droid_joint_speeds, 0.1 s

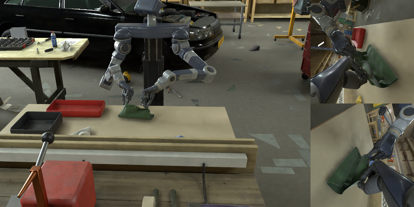R joints 63 28 -72 117 42 -72 -63, 481 -143 915, 59 -14 -79, 23 97 0, 0, tips 14 38 124, 17 50 125, 6 45 63, -10 43 56, -22 42 51. L joints 39 63 -88 97 74 -43 -63, 513 -12 914, 59 -18 -78, 23 97 -5, 0, tips 15 -39 125, 27 -48 125, 6 -50 125, -10 -43 56, -22 -42 51. Torso joints 562. Base. Camera 2239 151 1744, -90 -5 -43, -6 100 -1

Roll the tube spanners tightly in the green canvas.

[0.07, -0.08, -0.05, 0.09, -0.10, 0.00, 0.01, 1.00, 0.000, 0.000, 0.000, 0.000, 0.000, 0.000, 0.000, 0.000, 0.000, 0.000, 0.000, 0.000, 0.000, 0.000, 0.000, -0.01, 0.02, 0.02, -0.01, 0.05, -0.03, -0.02, 1.00, 0.000, 0.000, 0.000, 0.000, 0.000, 0.000, 0.000, 0.000, 0.000, 0.000, 0.000, 0.000, 0.000, 0.000, 0.000, 0.000, 0.000, 0.000, 0.00]
